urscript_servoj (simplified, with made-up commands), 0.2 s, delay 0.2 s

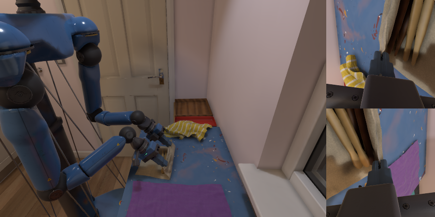R joints -44 -11 118 -33 -77 -42, 437 -35 884, 70 -7 -71, 71 -7 70, 2. L joints -23 -18 124 -13 -63 -71, 454 106 883, 69 -7 -72, -71 7 -70, 2. Torso joints 685. Base. Camera 494 -612 1504, -7 87 -48, 100 6 -5
right: servoj([-0.7696, -0.1964, 2.0628, -0.5780, -1.3419, -0.7249])
right: rq_move(249)
left: servoj([-0.4033, -0.3170, 2.1615, -0.2308, -1.1040, -1.2441])
left: rq_move(249)
set_torso([0.685])
set_base([0.000, 0.000, 0.0000])

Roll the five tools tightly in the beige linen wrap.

right: servoj([-0.8727, -0.2677, 2.0266, -0.7372, -1.2514, -0.5496])
right: rq_move(247)
left: servoj([-0.4532, -0.4237, 2.1357, -0.3495, -0.8840, -1.1176])
left: rq_move(247)
set_base([0.000, 0.000, -0.0001])
